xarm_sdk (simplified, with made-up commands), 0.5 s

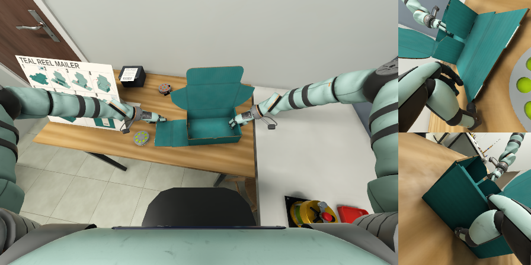R 475 -178 18, 8 15 -99, -8 99 14, 3, tips 13 33 102, 18 49 104, 4 50 105. L 510 206 11, 33 -13 -93, -2 99 -15, 24, tips 14 -15 90, 13 -65 91, 5 -37 63. Base. Head 0 53. Camera 121 2 580, 50 0 -87, 0 -100 0
right.set_servo_cartesian([475.4, -178.2, 18.2, 171.8, 5.1, -175.8])
right.set_gripper_position(36)
right.move_thumb(13.2, 33.5, 102.1)
right.move_index(18.4, 49.2, 104.4)
right.move_middle(3.6, 49.8, 104.6)
left.set_servo_cartesian([510.4, 205.7, 11.4, -170.9, 18.8, -175.6])
left.set_gripper_position(251)
left.move_thumb(13.6, -14.7, 90.2)
left.move_index(13.4, -65.4, 91.4)
left.move_middle(5.4, -36.8, 62.5)
base.move(0.0, 0.0, 0.0)
head.move(-0.1, 53.4)

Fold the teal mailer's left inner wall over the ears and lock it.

right.set_servo_cartesian([476.0, -178.7, 5.0, 172.4, 5.1, -175.8])
right.set_gripper_position(0)
right.move_thumb(15.8, 51.7, 93.1)
right.move_index(16.9, 34.0, 97.9)
right.move_middle(3.9, 41.7, 101.2)
left.set_servo_cartesian([509.4, 175.5, 16.0, -170.3, 16.2, -175.5])
left.set_gripper_position(174)
left.move_thumb(13.5, -14.0, 90.5)
left.move_index(13.4, -65.2, 91.4)
left.move_middle(4.6, -36.8, 62.1)
base.move(0.0, 0.3, 0.1)
